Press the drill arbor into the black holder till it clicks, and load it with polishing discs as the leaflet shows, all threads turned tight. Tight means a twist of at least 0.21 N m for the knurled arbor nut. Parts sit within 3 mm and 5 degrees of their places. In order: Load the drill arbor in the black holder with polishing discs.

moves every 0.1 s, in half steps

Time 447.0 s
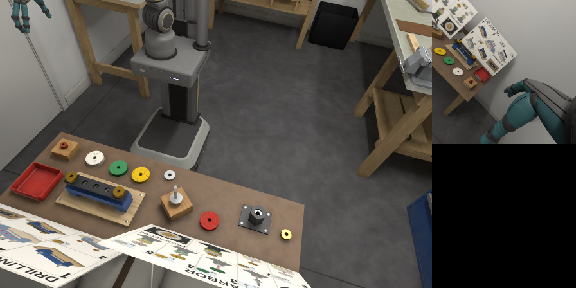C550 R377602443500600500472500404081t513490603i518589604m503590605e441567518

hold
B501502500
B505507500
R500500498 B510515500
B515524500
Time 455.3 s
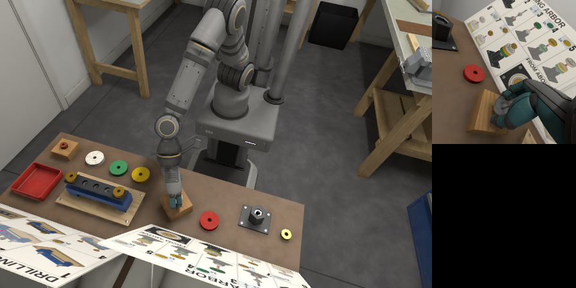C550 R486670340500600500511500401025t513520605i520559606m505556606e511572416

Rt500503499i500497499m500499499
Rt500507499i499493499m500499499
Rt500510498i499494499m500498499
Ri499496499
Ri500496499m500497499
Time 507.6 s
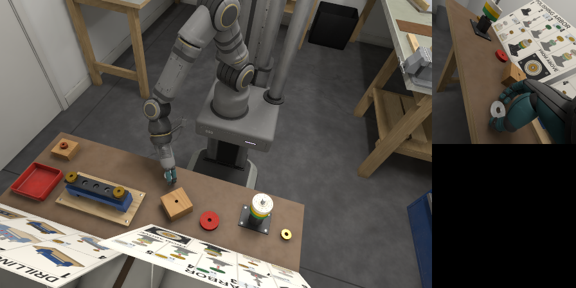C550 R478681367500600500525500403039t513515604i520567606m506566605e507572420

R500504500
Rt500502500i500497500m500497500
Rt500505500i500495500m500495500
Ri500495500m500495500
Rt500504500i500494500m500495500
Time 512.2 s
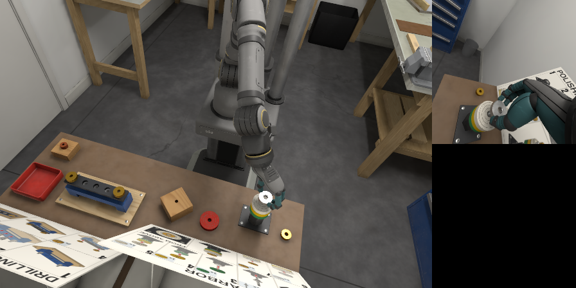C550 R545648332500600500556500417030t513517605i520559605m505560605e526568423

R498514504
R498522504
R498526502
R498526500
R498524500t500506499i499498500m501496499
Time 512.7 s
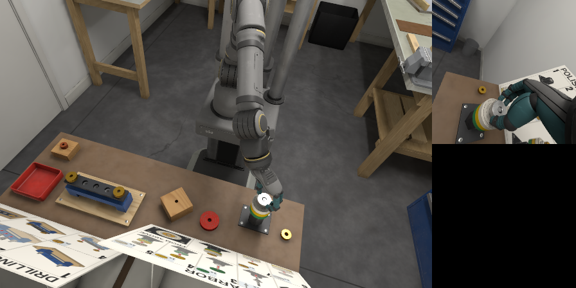C550 R545652333500600500556500417030t513517605i520559605m505560605e526568422

R498516500t500502500i500499500m500499500
Rt500499500i500501500m500501500
Rt500498500
Rt500498500i500502500m500502500
Rt500498500i500502500m500502500
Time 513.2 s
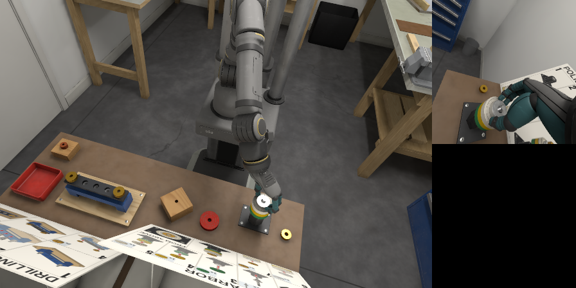C550 R545654333500600500556500417034t513515605i520561605m505562606e526569421

Rt500495500i500506500m500505500
Ri500506500m500505500
hold
hold
hold
hold
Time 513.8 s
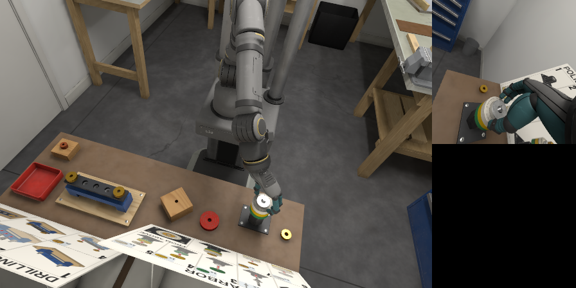C550 R545654333500600500556500417045t513511605i520568605m505568606e526569421

R502486500500502500500
R504472497500506500500
R515464490500518500500
R526468483500530500500t500502500i500499500m500499500
R535482478500540500500
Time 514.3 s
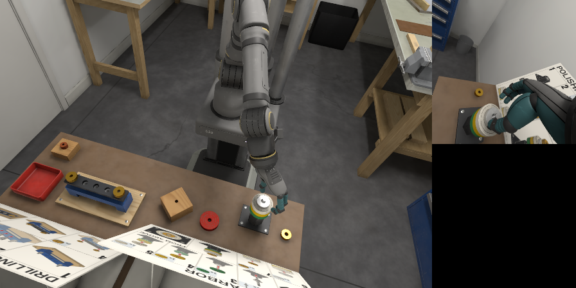C550 R548649331500600501547501411043t513511605i520567605m505567606e527568423

R541496477500546500500
R541510475500546500500
R543518475498548500500
R544526473498546500500
R544536473498548500500
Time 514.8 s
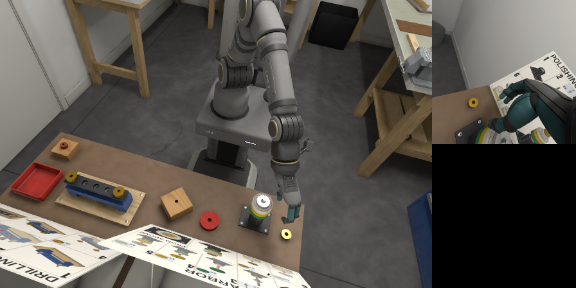C550 R557652326500600501515501401042t513512605i520567605m505567606e533569420

R542550473498548500500
R541564475498546500500
R535582478498540500500
R526594483498532500500
R515582490
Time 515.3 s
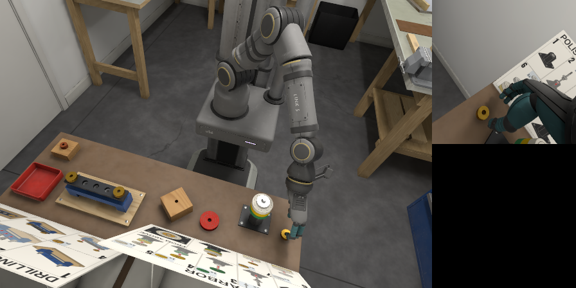C550 R565668321500600500486500401042t513512605i520567605m505567606e547576411

R507562495498510500500
R500534498
R498518500
hold
R498502502
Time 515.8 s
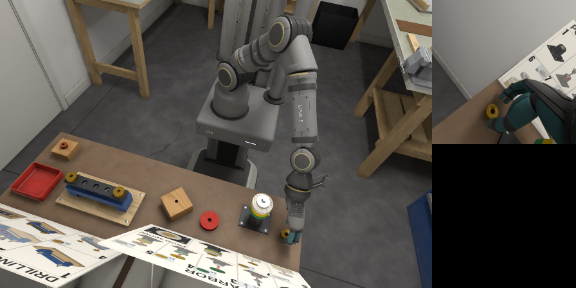C550 R565674321500600500484500401042t513512605i520567605m505567606e553580408

hold
hold
R498500500
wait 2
R500512500
R500524498t500503500i500497500m500497500
R500534498t500503499i499498500m500498499
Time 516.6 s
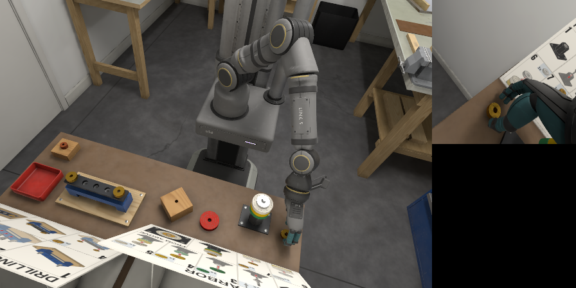C550 R565677321500600500484500401039t513514605i520566605m505565606e554581408

R498534498t500508499i499496500m500496499
R498524500t500501500i500499500m500499500
Ri500499500
R498504500
Rt500502500i500497500m500497500
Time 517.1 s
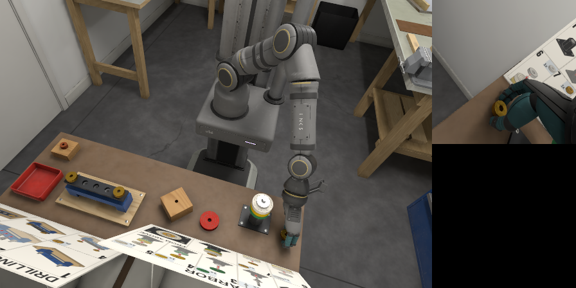C550 R566681321500600500484500401035t513516605i520564605m505564605e556583406

Rt500505500i500495500m500495500
Ri500495500m500495500
Rt499505500i500495500m500495500
Rt499504500i500495500m500495500
Rt500501500i500499500m500499500
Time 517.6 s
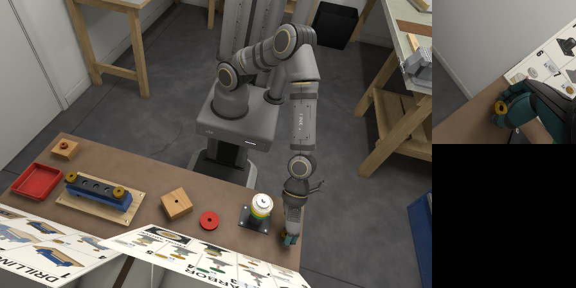C550 R565681321500600500484500401025t513520605i520557606m505557606e556583406

Rt501505499i500498499m500498499
Rt501510497i499496498m500496498
Rt501513497i499494499m500495498
Rt501512497i499494499m500495498
Rt501512497i499493499m500494498
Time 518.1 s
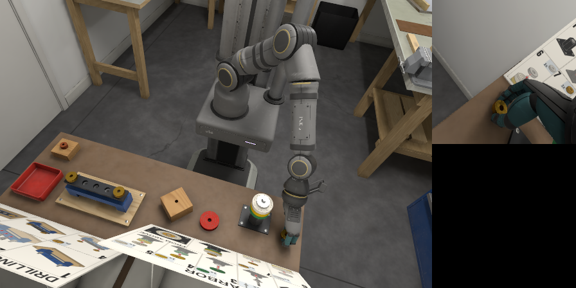C550 R565681321500600500484500401023t513522604i520557605m505557605e556583406

hold
hold
R498482502
R498462502
R498430500
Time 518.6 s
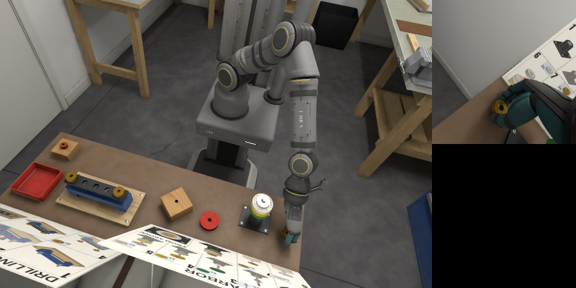C550 R566678321500600500484500401023t513522604i520557606m505557605e555582407

R496404500500496500500
R494386501500486500500
R489382505502474500500
R485400508502462500500
R483422508500456500500
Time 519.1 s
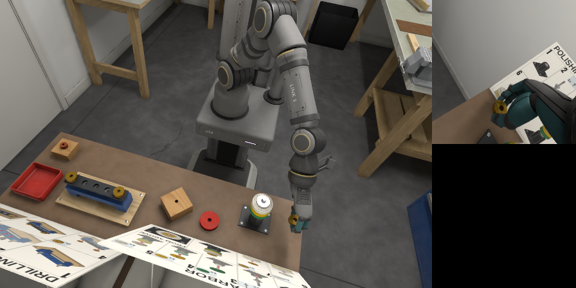C550 R564656322500600500499500400023t513522604i520557606m505557605e542573414

R483446508500452498500
R483460508500452498500
R481470508500450498500
R481476510500450500500
R481482510500450500500
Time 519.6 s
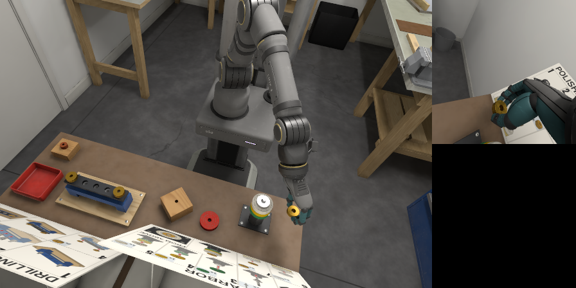C550 R561649324500600500533500406023t513522604i520557606m505557605e531570417

R483486508500452500500
R483490508500452500500
R483492508500452500500
R481494508500450500500
R481496508500450498500
